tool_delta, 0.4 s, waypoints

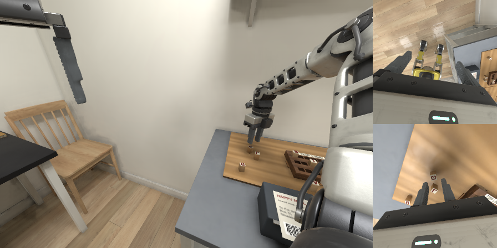R 297 316 499, 0 100 -1, 93 0 38, 32. L -191 40 141, 0 100 0, 78 0 62, 110. Base. Camera 396, 0 43 90, 100 0 0

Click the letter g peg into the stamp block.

R505498540500501501500 L500500500
